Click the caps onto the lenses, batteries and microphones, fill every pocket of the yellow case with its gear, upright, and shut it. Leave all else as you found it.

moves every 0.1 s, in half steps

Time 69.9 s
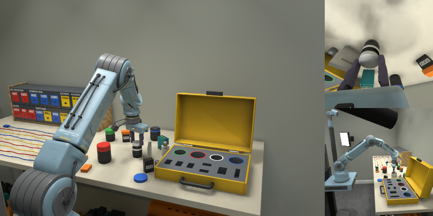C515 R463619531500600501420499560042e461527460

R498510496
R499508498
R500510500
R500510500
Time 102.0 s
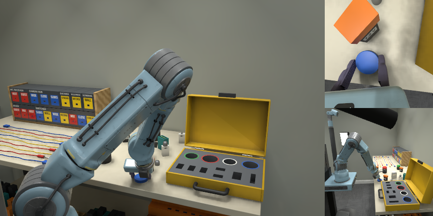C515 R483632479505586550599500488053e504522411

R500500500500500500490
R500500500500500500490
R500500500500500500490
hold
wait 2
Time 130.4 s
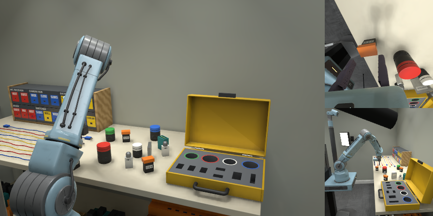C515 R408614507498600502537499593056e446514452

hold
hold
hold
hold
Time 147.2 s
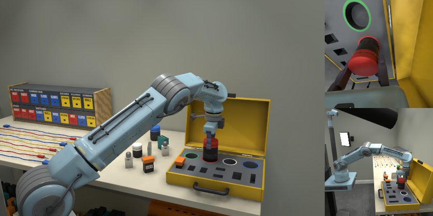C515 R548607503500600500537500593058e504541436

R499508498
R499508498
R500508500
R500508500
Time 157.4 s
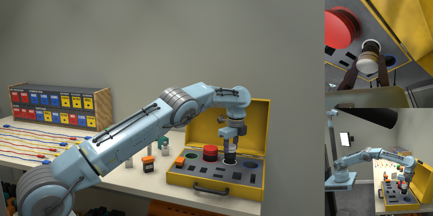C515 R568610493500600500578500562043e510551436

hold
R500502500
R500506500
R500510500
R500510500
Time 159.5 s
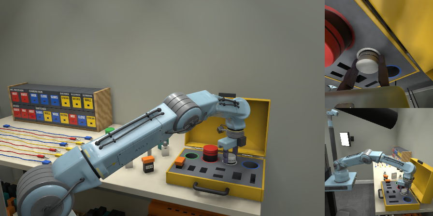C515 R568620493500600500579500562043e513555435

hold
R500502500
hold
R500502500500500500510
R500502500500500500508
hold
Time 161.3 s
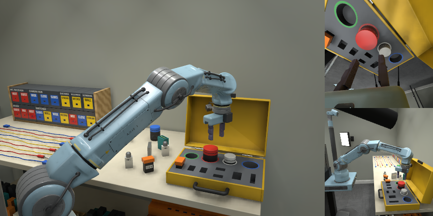C515 R552597496500600500582499558047e503536434

R392500520501510502500e459436484
R383506524501512502500e457444489
R382508526500512500500e454454501
R381510534500512500496
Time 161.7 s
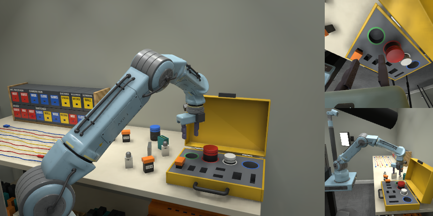C515 R527598501500600501586499551045e493523432

R389512545500516500500
R401514562501518502500
R424516584500520500500
R450522596500522500500e480550576
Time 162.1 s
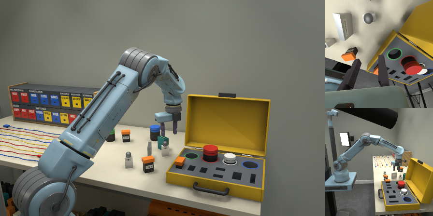C515 R507602516501600501593499538043e483522441

R473532594500520500500e491566575
R487540577500516500500
R495542546500510500500
R499538521
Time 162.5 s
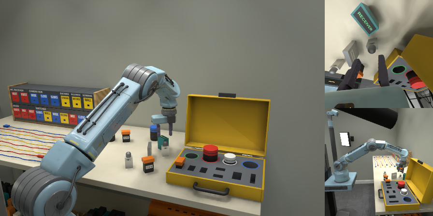C515 R504610530500600500596500528043e482535455

R503520505
hold
hold
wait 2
R500500500500502500500
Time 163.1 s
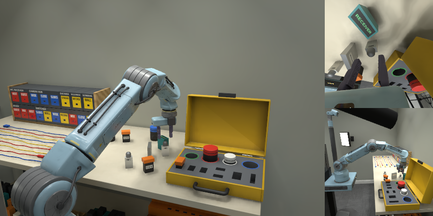C515 R505612531500600500596500528043e482537456

hold
hold
R499514498
R500528496501502502500
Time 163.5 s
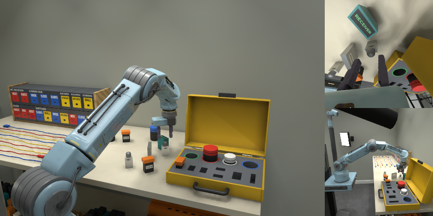C515 R504613531500600501596500527043e482537456

R501534497
R502532499
R497532499
R497530499
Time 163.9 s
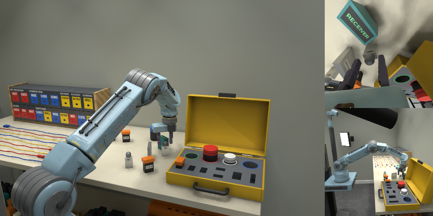C515 R504620530499600501597500526043e483540457

R497526499
R497522499
R497512499
R497504499
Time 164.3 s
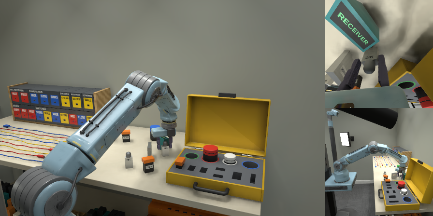C515 R504624530499600501597500526043e484541458

hold
R500500500500500500460
R500500500500500500460
R500500500500500500460
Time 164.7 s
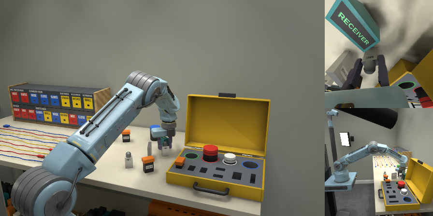C515 R504624530499600501597500526032e484541458

R500500500500500500468
hold
hold
hold
hold
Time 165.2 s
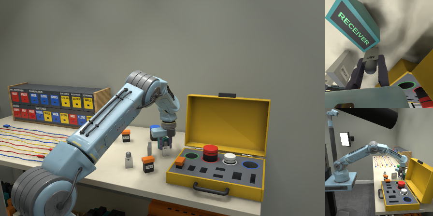C515 R504624530499600501597500526031e484541458

R500476500
R501452497e499480487
R499430489e496464478
R499424478e492452468
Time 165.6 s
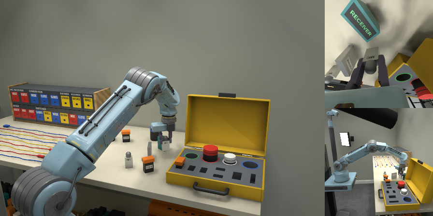C515 R504616529499600501596500526031e483537455

R494428454500510500500
R495442427500522500500
R495464401498528501500
R500484387498530501500
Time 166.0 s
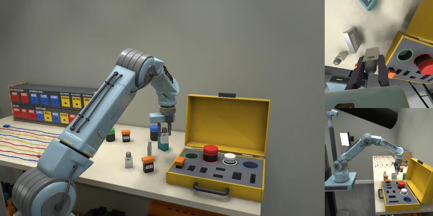C515 R503603514500600501599500514031e480521442

R524494387500532500500e503444421
R553496396501530502500
R578500411499528503500
R593500426498524501500
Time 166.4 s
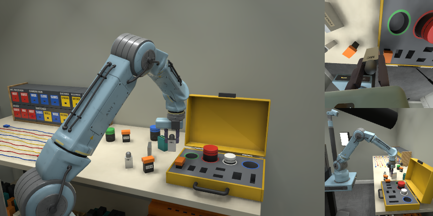C515 R513603492499600501600501491031e482512427

R605500442500520500500
R613500449500520500500e548522475
R613500454500518500500e552530480
R612502456499518498500e550534485
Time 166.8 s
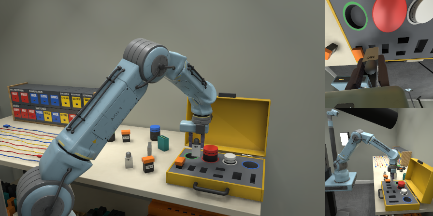C515 R536602480499600501597501476031e492516422

R599512461499516498500
R584524467500516500500
R552532480500512500500
R524534491
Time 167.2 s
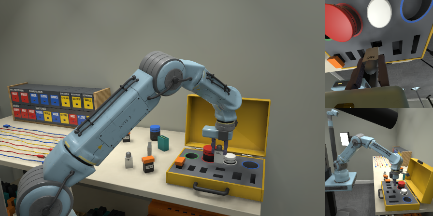C515 R554607473499600501594501465031e500524421

R505522497499502498500
hold
hold
R500498500
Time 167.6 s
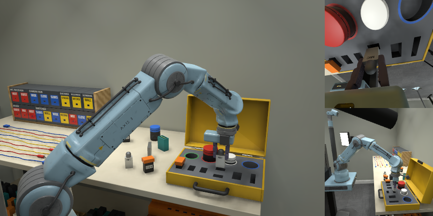C515 R555610473500600500593501464031e501525422

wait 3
R501502502
R501506502
R503510501500498500500
R503510501
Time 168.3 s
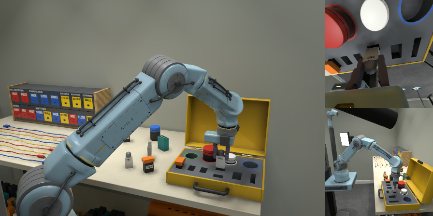C515 R555611473500600500594501465031e502526422

R503510501
R501510502
R500510500
R500510500
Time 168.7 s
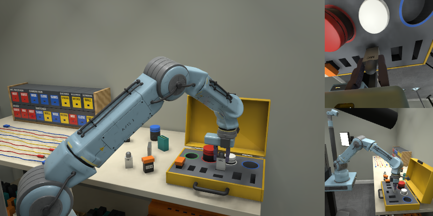C515 R555613474500600501594501465031e503527423

R500510500
R500510500
R500510500
R500510500
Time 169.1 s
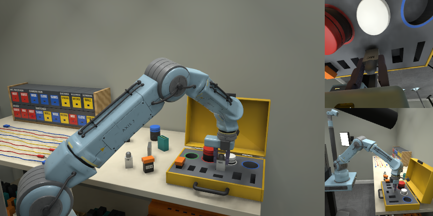C515 R555615474500600501594501465031e503528423

R500510500
R500510500
R500510500
R500510500
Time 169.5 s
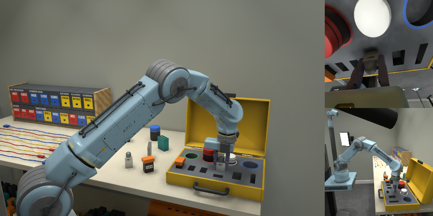C515 R555618474500600501594501465031e504529423

R500510500
R500510500
R500510500
R500510500
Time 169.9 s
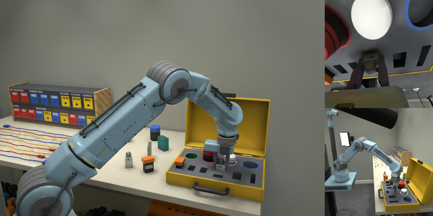C515 R555620474500600501594501465031e504530424

R500508500
R500504500
Re506502493
hold
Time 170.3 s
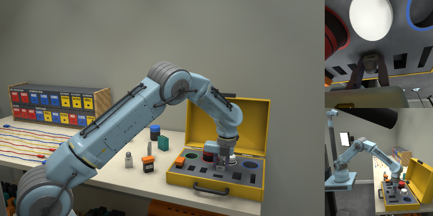C515 R555621474500600501594500465031e505530423

hold
hold
R500502500500500500510
R500502500500500500509
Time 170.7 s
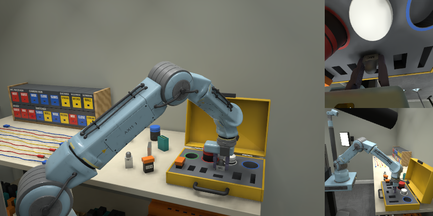C515 R555621473500600501594501465033e505531423

hold
hold
hold
R502498499
R504484498
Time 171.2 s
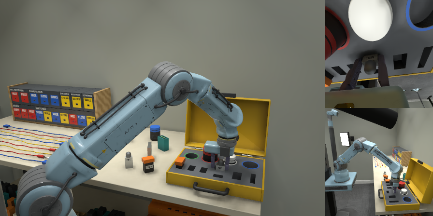C515 R556620473500600501594501465040e505531423

R504462498
R491444504500498500500
R470440512500494500500
R439454522500490500500
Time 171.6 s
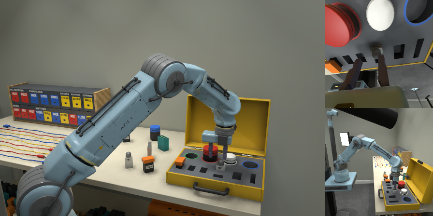C515 R552609475500600501595500468040e501525422

R406480531500484500500
R385498538500480500503e452460507
R380506541500480500500e454466510
R377506540500480500500e452470516
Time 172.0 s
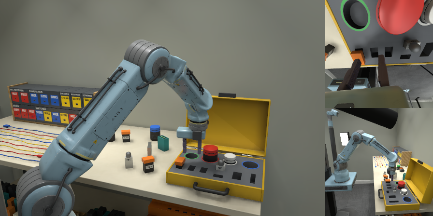C515 R527609483500600501598500482043e491516424

R376506542501478502500
R378504542501478502500
R380504541500480500500
R380506541500480500500e455486527
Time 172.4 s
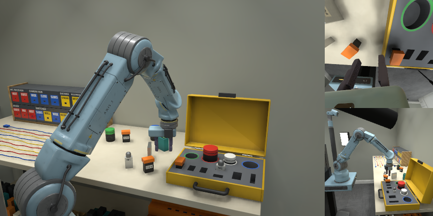C515 R500610492500600501600500498043e479511429

R380506541500478500500e460492528
R382506540500478500500e458494528
R384504539500480500500e457498531
R401504533501482502500
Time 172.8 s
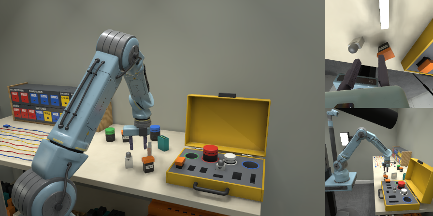C515 R475611500500600501599500513043e470510435

R424504527501486502500
R452502516500492500500
hold
R498500501
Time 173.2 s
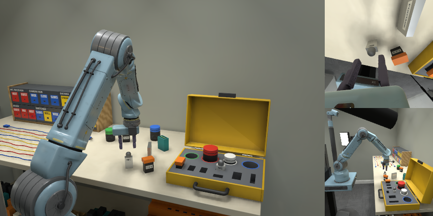C515 R466611503500600501598500519043e465510439

hold
hold
hold
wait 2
R499514498498502501500
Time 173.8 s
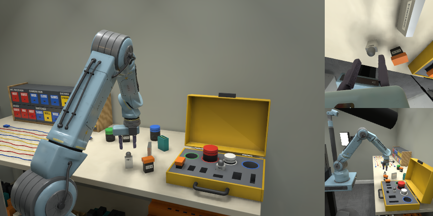C515 R466612503500600501598500519043e465510439

R499528498498504501500
R499536498500504500500
R499534498e491510519
R497530499e482508522
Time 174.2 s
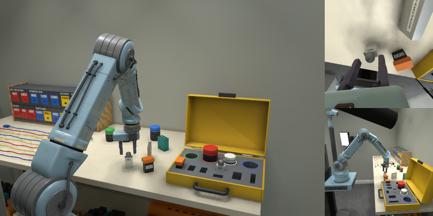C515 R466618502499600500599501516043e465512442

R498528501e482508522
R497526499e487508519
R497524499e490508516
R496514500e493506510
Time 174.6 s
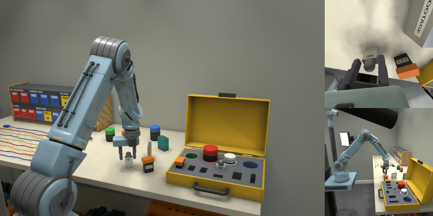C515 R466623502499600501599501516043e462514447

hold
hold
R500500500500500500460
R500500500500500500460
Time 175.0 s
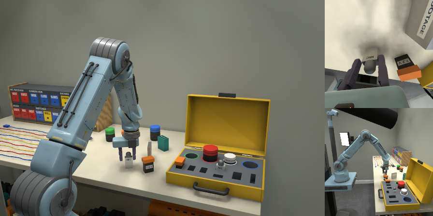C515 R465625502499600501599501516038e462514447

R500500500500500500460
R500500500500500500467
hold
hold
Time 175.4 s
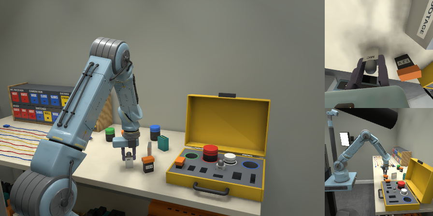C515 R465625502499600501599501516031e462514447

hold
hold
R500476500
R502448499
R511428495
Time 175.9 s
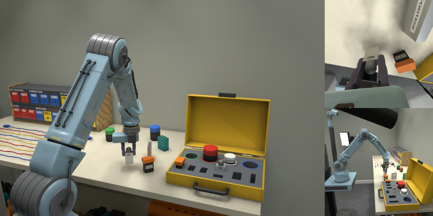C515 R466617502500600501599500516031e461511444

R525422488
R551430476500508500500
R575444463500516500500e520476449
R597468452500520500500e532488456
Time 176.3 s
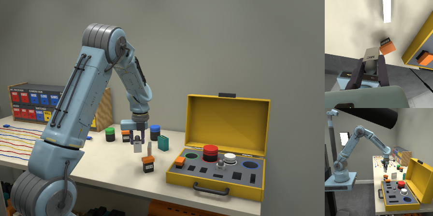C515 R478604496500600501600500509031e462505433

R611488446500520500500e539496464
R613498445500520500500e539502471
R615498444500520500500e543506473
R615498444499520498500e544508475
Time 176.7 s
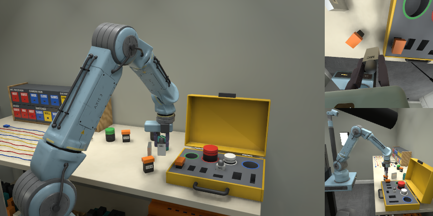C515 R503603484499600501600501494031e470505426

R613500445499520498500e544512477
R613500445500518500500e547516478
R613498445500518500500e548520480
R615498444500520500500e551522481
